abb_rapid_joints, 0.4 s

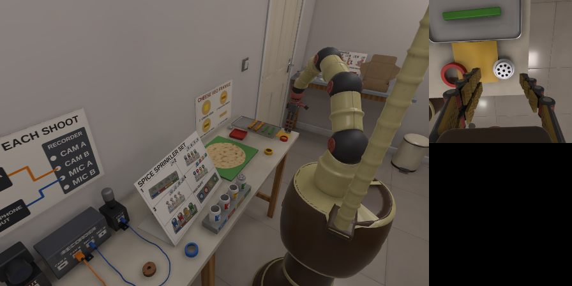R joints 60 44 23 64 0 49 -59, 393 -622 919, 0 1 -100, -1 -100 -1, 66. Torso joints 305. Base. Camera 50 836 1695, 46 -70 -55, -83 -56 1
MoveAbsJ [59.9,44.2,23.4,63.8,0.3,49.0,-59.4], vmax, fine, tool0;
g_MoveTo 65.7;
Set_torso [304.8];
Set_base [0.0,0.0,0.0];

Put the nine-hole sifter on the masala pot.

MoveAbsJ [59.9,44.5,23.4,63.4,0.0,48.4,-59.3], vmax, fine, tool0;
